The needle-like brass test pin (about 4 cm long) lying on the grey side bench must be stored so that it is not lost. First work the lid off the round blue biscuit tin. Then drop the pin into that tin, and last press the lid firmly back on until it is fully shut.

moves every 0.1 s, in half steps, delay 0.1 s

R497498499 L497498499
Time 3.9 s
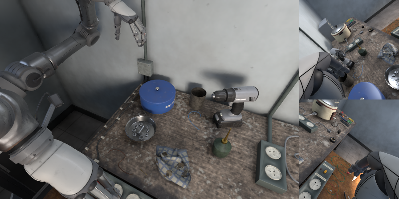C544 R465597284500600500589500454104t509490633i525612635m507613635r489613631e386560230 L474576422500600500411500546103t509510633i525388635m506387635r489387631e411590477

L501512497500498500500t501496501i500504501m500504500r500504500
L508534497500496500500t501493501i500507501m500507500r500507500
L516560497500494500500t502490500i500510500m500510500r500510500
L522578497500492500500t502490500i500510500m500511500r500511500
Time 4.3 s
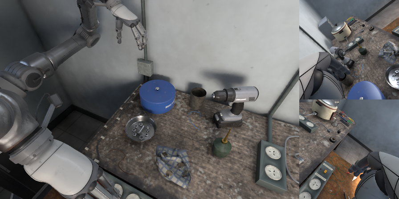C544 R465597284500600500589500454104t509490633i525612635m507613635r489613631e386560230 L476581421500600500410500545095t510504634i525394636m506393635r489392631e411592478

L526586495500492500500t500496500i500501500m500502500r500505500
L528590495499492498500t501479500i499511501m500508500r500505500
L528592497501490497500t500498500i500502500m500502500r500502500
L527594497502490499500i500501499m500503500
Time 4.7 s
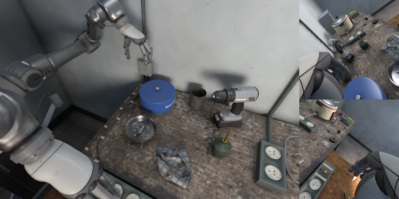C544 R465597284500600500589500454104t509490633i525612635m507613635r489613631e386560230 L482600421500600500408500539070t512489635i524404637m506402635r489401631e409602479

L526590495499492498500t499501500i500498500m500502500
L526588495499492498500t499503499i500500499m501500500
L522576497499492498500m500499500e490524501
L516558497499494498500m500499500
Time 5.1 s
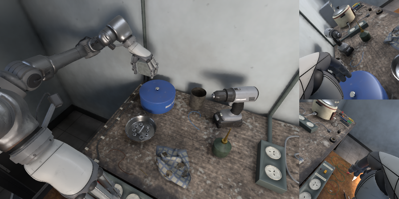C544 R465597284500600500589500454104t509490633i525612635m507613635r489613631e386560230 L489620420499600500406499533073t512492634i524403636m507403635r489402631e407611479

L508534497499496498500
L502512499
hold
L497498499
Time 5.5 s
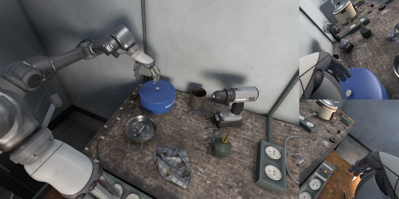C544 R465597284500600500589500454104t509490633i525612635m507613635r489613631e386560230 L491627420500600500405500530076t511495633i524403635m507402635r489402631e405614480

Lt500498500i500502500
L503500501t501494500i500505500m500504500r500504500
L512508504t501491501i500509501m500507500r500507500
L520514508t502489501i500510501m500510500r500510500
L525518511t502489500i500511500m500511500r500511500
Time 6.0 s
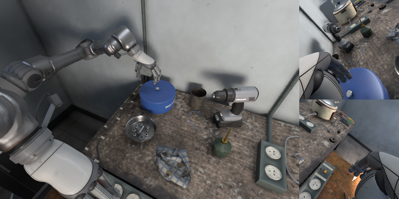C544 R465597284500600500589500454104t509490633i525612635m507613635r489613631e386560230 L493628420500600500405500531063t512488634i524410636m507407635r489407631e405614479

L527522512t502490500i500511500m500511500r500511500
R496498499 L532524512t501491500i500511500m500511500r500511500
L530528513t501492500i500505500m500510500r500511500
L527530510t500498500i500505500m500505500r500505500
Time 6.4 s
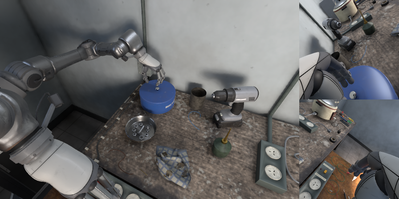C544 R465597284500600500589500454104t509490633i525612635m507613635r489613631e386560230 L500634423499600500405500531038t514476634i524423636m507421635r489421631e407615478

L520530508t500497500m500504500r500504500
L513528506t500498499i500504499m500501499
L505526502t501488497i500508498m500504499
L500522500t500499500i501500500m500501500
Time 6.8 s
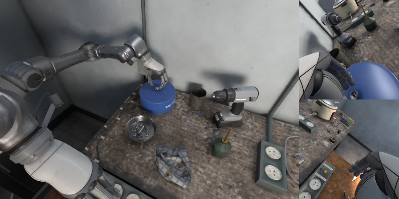C544 R465597284500600500589500454104t509490633i525612635m507613635r489613631e386560230 L504641425500600500405500531029t515472634i524428635m507426635r489426631e408617478

L498518501t500496500i500502500m500501500
L498512501t499505502i500496501m500499501
L497508499
hold
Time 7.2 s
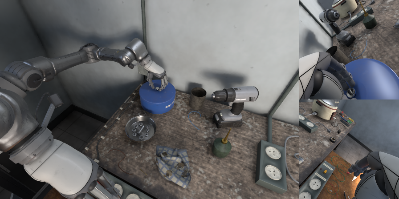C544 R465597284500600500589500454104t509490633i525612635m507613635r489613631e386560230 L504645425500600500405500530025t515470634i525429635m507427635r489426631e407619477

hold
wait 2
L496496499
L496494499
L496494499
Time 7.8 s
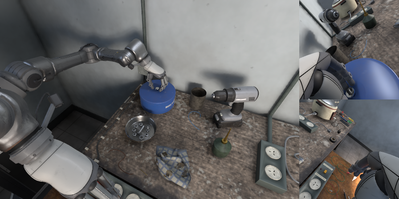C544 R465597284500600500589500454104t509490633i525612635m507613635r489613631e386560230 L504645425500600500405500530028t515472634i525427635m507427636r489426631e407620477

hold
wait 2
L496500499
L496504499
L497506499
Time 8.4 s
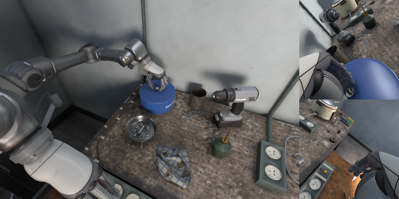C544 R465597284500600500589500454104t509490633i525612635m507613635r489613631e386560230 L504645425500600500405500530028t515472634i525427635m507427636r489426631e407620477

L497506499
L498506501
L498498501
hold
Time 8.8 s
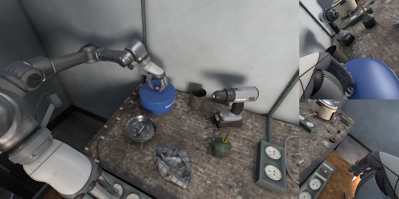C544 R464597284500600500589500454104t509490633i525612635m507613635r489613631e386560230 L504646425500600500405500531028t515472634i525427635m507427636r489426631e407620477

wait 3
L497498499
Lt501495500i500503500m500504500r500503500
L502498499t501493500i500505500m500506500r500505500
L503496501i500505500r500505500
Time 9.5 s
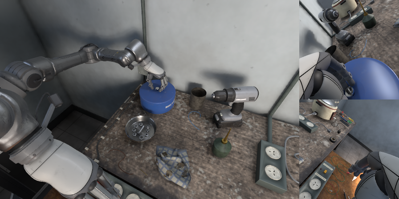C544 R465597284500600500589500454104t509490633i525612635m507613635r489613631e386560230 L504645425500600500405500530028t515472635i525428635m507428636r489427631e407620477

Lt501494500i500505500m500506500r500505500
Lt501495500i500505500m500501500r500505500
Lt501495500i500506500m500500499r500505500
L497498499t500495498i500502499m500503498r500506500
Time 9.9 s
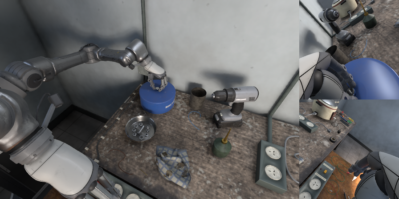C544 R465597284500600500589500454104t509490633i525612635m507613635r489613631e386560230 L505645425500600500405500530016t516465635i525433636m507433636r489433631e408620477

Lt501491497i499504498m500505498
Lt501491497i499504498
Lt501490497i499505498m500505499
Lt501490497r500501500
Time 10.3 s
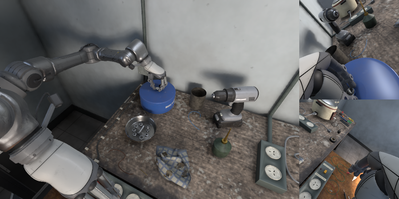C544 R465597284500600500589500454104t509490633i525612635m507613635r489613631e386560230 L505646425500600500405500530013t516464634i525434635m507434636r489440631e408620477

Lt501490497i499505498
L497496499t501490497
L497492499t501490497
L497488499t501490497
L496482499t501490497
L496476499t501490497i500506499
L497470499t501489497
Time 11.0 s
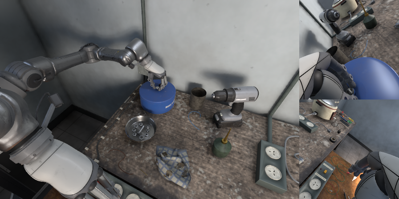C544 R465597284500600500589500454104t509490633i525612635m507613635r489613631e386560230 L505644425500600500405500530013t516464634i525434635m507434636r489440631e408619477

L498468501t501489497i499506498
L498470501t501488497i499506498m500505498
L497476499t501487496i499507498
Lt501487496i499507498
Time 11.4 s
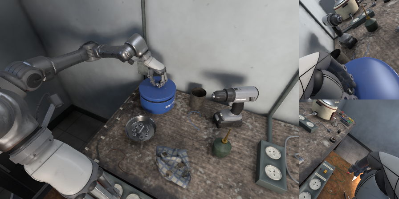C544 R465597284500600500589500454104t509490633i525612635m507613635r489613631e386560230 L505638425500600500405500530013t516463634i525434635m507434636r489440631e409616477

Lt501487496m499506498
Lt501488496
Lt501488496
L503496490t501488496m500505498
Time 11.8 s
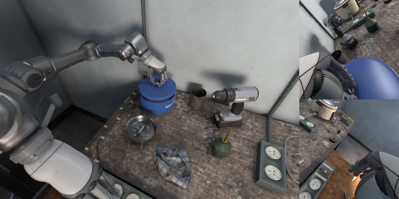C544 R465597284500600500589500454104t509490633i525612635m507613635r489613631e386560230 L505637425500600500405500530013t516463634i525435635m506434636r489440631e409615477

L515496470500504500500t501488496
L526496447500510500500t501488496
L537496430499514498500t501488496
L544494419499516498500t501488496
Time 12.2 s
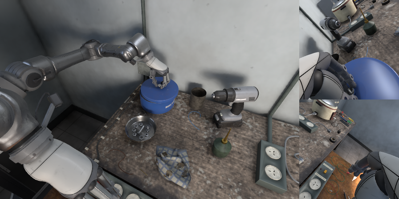C544 R464597285500600500589500454104t509490633i525612635m507613635r489613631e386560230 L508637419499600500406499534013t516463634i525435635m506434636r489440631e414613475

L545494415499516498500t500488496
L546496412499518498500t500488496
L546496412499518498500t500488496
L546494412499518498500t500488496
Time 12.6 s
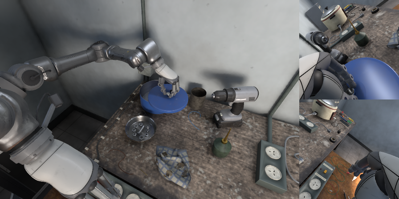C544 R465597284500600500589500454104t509490633i525612635m507613635r489613631e386560230 L519637402499600500411499545013t516463634i525435635m506434636r489440631e429612465

L548494412499518496500t500488496
L546504412499516496500t500488496
L542520418499516498500t500488497
L533544436499512498500t500488497
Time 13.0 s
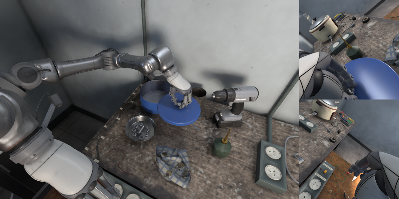C544 R465597284500600500589500454104t509490633i525612635m507613635r489613631e386560230 L529638384500600501417499556013t516463634i525435635m506434636r489440631e443616449

L517570463499506498500t500488496
L504584486t500488496
L497580497499502498500t500488496
L497566499t500488496
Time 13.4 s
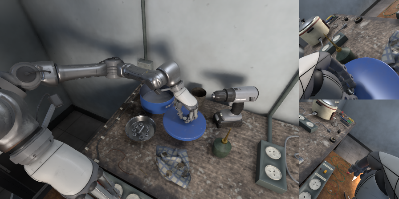C544 R465597284500600500589500454104t509490633i525612635m507613635r489613631e386560230 L534651375499600501420499560013t516463634i525435635m506434636r489440631e446623441

L497546499499500498500t500488496
L497528497t500488496
L496510499t500488496
Lt500488496
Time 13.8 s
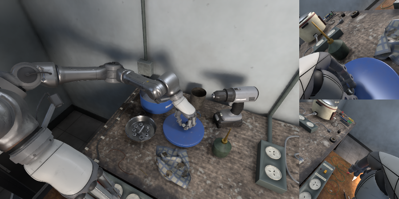C544 R465597284500600500589500454104t509490633i525612635m507613635r489613631e386560230 L535663375500600500421500561013t516463634i525435635m506434636r489440631e444629441

Lt500488496
Lt500488496
L497498499t500493498i499504499m500503499
Lt500499500i500501500m500501500
Lt500501500i500499500m500499500r500499500
hold
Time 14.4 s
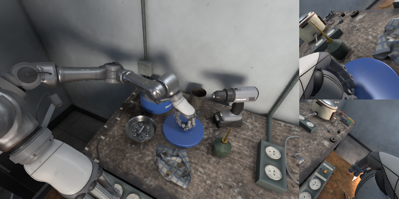C544 R465597284500600500589500454104t509490633i525612635m507613635r489613631e386560230 L534663375500600500421500561014t516464634i525434636m506434636r489440631e444629441

L497496499t500501500i500499500m500498500r500498500
L497492499t500501500i500498500m500498500r500498500
L498480501t499504500i500495500m500495500r500495500
L498464501t499508500i500492500m500492500r500489500
L497456499m500494500r500489500
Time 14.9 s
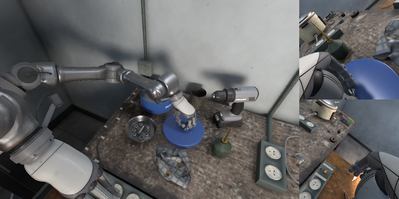C544 R465597285500600500589500454104t509490633i525612635m507613635r489613631e386560230 L534662375500600500421500561019t516467634i525431636m506431636r489437631e445628441

L497454499r500491500
L497462499
L496480501
Lr500499500
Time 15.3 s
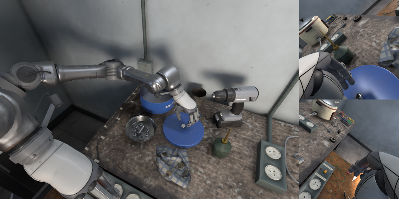C544 R465597284500600500589500454104t509490633i525612635m507613635r489613631e386560230 L535654375500600500421500561032t515473634i525425636m506425636r489426631e446625441

hold
hold
Li499499500
L497496499t499507502i498491502m500507496r500504498
Lt497520502i496477502m499521478r499520486
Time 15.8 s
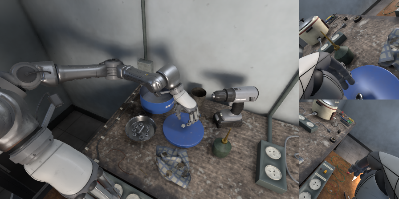C544 R465597284500600500589500454104t509490633i525612635m507613635r489613631e386560230 L534653375500600500421500561033t515474634i525425636m506425636r489425631e446624441

Lt495530500i495469500m500528457r500533464
L497498499t496529497i494473496m501520456r500527452
Li495485496m501507472r501512459
Lm501500486r501501479
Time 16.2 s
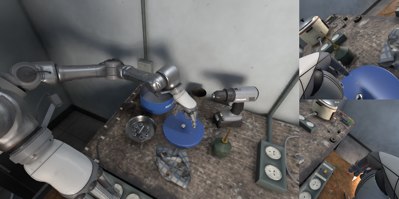C544 R465597284500600500589500454104t509490633i525612635m507613635r489613631e386560230 L534653375500600500421500561067t509506634i519391635m506454590r489458588e446624441

Lm500499493r501500492
Lm500499496r500499495
hold
L494496496500502500500t501496501i500507502
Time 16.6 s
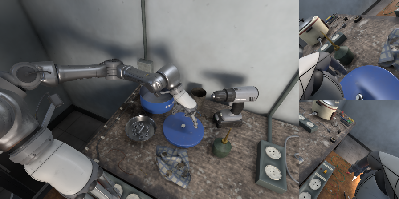C544 R465597284500600500589500454104t509490633i525612635m507613635r489613631e386560230 L534653375500600500421500561073t509510633i517388634m507453580r489458574e446624441

L482496483500508500500t501493501i499511502
L468496467499518498500t502490500i500513501
L453496448497526499500t502490500i500512500
L441498438498532501500t502490500i500510497
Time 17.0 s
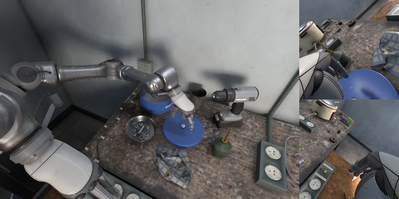C544 R465597284500600500589500454104t509490633i525612635m507613635r489613631e386560230 L531652371501600500425501566061t510503634i516399636m507453580r489457571e446625441

L438498435500534500500t502490497i500510493
L437498433498536501500t503489493i500510490
L434496432498536501500t503489490i500509491
L434498430498536501500t502490491i500509495
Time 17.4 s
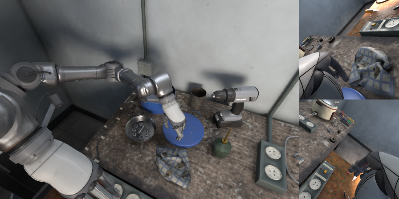C544 R465597284500600500589500454104t509490633i525612635m507613635r489613631e386560230 L519652357501600499443502582040t512489631i517413629m507453580r489457571e446626440

L436498431498536501500t502490495i501510498
L436496431498536501500t501492498i501510500
L434496430498536501500i501506500
L436498431498534501500t501496500i501505500
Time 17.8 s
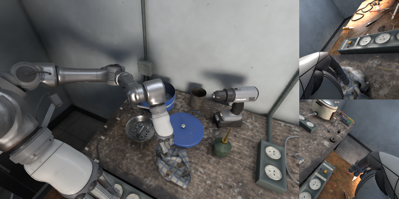C544 R465597284500600500589500454104t509490633i525612635m507613635r489613631e386560230 L505652342501600498467502594021t515477622i517425624m507453580r489457571e448628435

L438498435498534501500t501496500i501505500
L441496440498532501500
L450496447498528501500t501495500
L463496460498520501500t501495500
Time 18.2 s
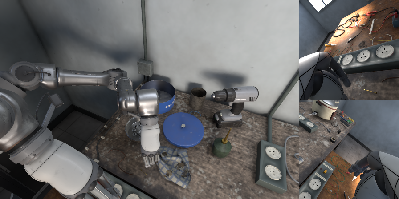C544 R465597284500600500589500454104t509490633i525612635m507613635r489613631e386560230 L491652327500600497494503600013t516472622i518431624m507453580r489457571e451630427

L480498479500510500500t500499499i500501499
Lt500497499i500504498m500500499r500499499
Lt500498500i499500500m500500501r500499500
Lm500500501
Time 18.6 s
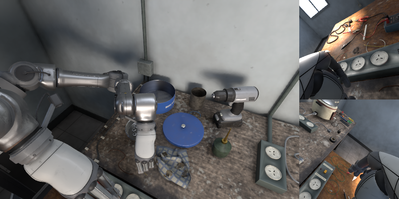C544 R465597284500600500589500454104t509490633i525612635m507613635r489613631e386560230 L488652323500600497501503600008t517468622i519434623m507453580r489456571e453631423

L497500499i500498501m500500501r500500501
L496516499500506500500
L494536500500512500500
L494550502500514500500
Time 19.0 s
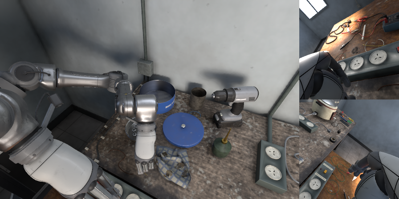C544 R464597284500600500589500454104t509490633i525612635m507613635r489613631e386560230 L488655323500600496504504600008t517467622i518432624m507453580r489456572e452631423

L494554502500514500500
L494550500500510500500
L494542500500506500500
L496530499
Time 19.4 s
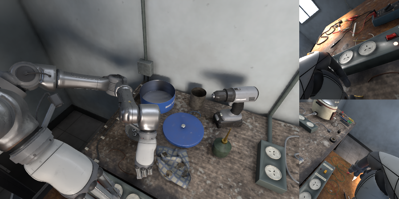C544 R465597284500600500589500454104t509490633i525612635m507613635r489613631e386560230 L487665323499600496512504599008t517467622i518432624m507453580r489456572e450636423

L497520499
L497510499
hold
hold
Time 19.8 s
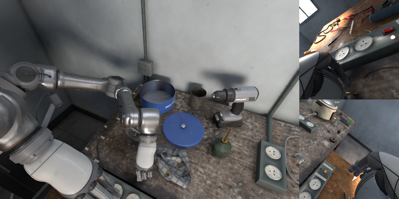C544 R465597284500600500589500454104t509490633i525612635m507613635r489613631e386560230 L487670323499600496513504599008t517467622i518432624m507453580r489456572e449639423

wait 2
L498498501
L498500501
hold
L497500499
L497502499
